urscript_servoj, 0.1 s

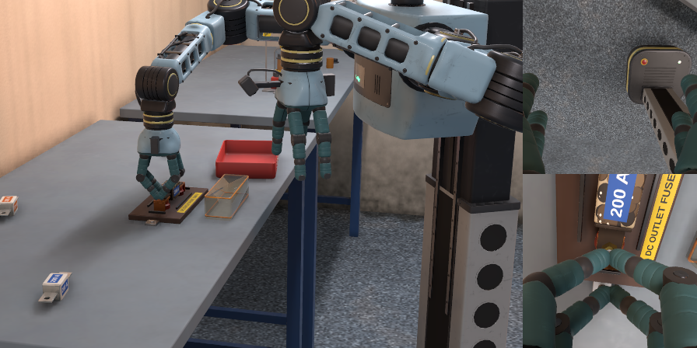R joints 94 31 -110 88 95 -72 -107, 510 -131 906, 0 0 -100, -95 30 0, 0, tips 19 -7 128, 19 6 129, -19 4 130, -19 -5 130. L joints 103 86 -80 121 -77 109 -53, 362 361 1105, 0 0 -100, 0 -100 0, 112, tips 19 66 131, 19 -66 131, -19 -66 131, -19 66 131. Torso joints 721. Base. Camera 710 1543 1466, -23 -93 -30, -97 24 0
servoj([1.6444, 0.5439, -1.9239, 1.5293, 1.6501, -1.2528, -1.8707]) # right
rq_move(255) # right
set_thumb([0.019, -0.007, 0.128]) # right
set_index([0.019, 0.006, 0.129]) # right
set_middle([-0.019, 0.004, 0.130]) # right
set_ring([-0.019, -0.005, 0.130]) # right
servoj([1.7943, 1.5053, -1.4033, 2.1103, -1.3509, 1.8963, -0.9285]) # left
rq_move(0) # left
set_thumb([0.019, 0.066, 0.131]) # left
set_index([0.019, -0.066, 0.131]) # left
set_middle([-0.019, -0.066, 0.131]) # left
set_ring([-0.019, 0.066, 0.131]) # left
set_torso([0.721])
set_base([0.000, 0.000, 0.0000])

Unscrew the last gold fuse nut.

servoj([1.6446, 0.5699, -1.9283, 1.5851, 1.6340, -1.2485, -2.4498]) # right
set_thumb([0.019, 0.026, 0.102]) # right
set_index([0.019, -0.039, 0.080]) # right
set_middle([-0.019, -0.041, 0.076]) # right
set_ring([-0.019, 0.040, 0.077]) # right
servoj([1.7959, 1.5004, -1.4020, 2.1077, -1.3494, 1.8993, -0.9257]) # left
set_torso([0.720])
set_base([0.000, 0.000, -0.0003])
